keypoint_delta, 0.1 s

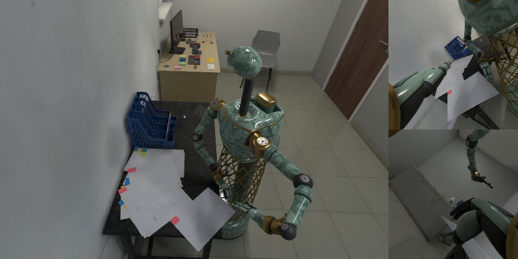R 218 1095 656, 22 74 -63, 24 -67 -70, 44, tips 13 11 105, 18 68 105, 4 68 105. L 259 889 444, -10 95 29, 77 26 -58, 23, tips 46 -87 62, 22 -118 85, 3 -129 85. Camera 1102, 2 66 75, 100 -2 0

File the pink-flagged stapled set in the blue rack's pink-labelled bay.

R499508484498504504500498497t500500500i500501500m500500500 L500500500503501498497499503i500498497m500500500
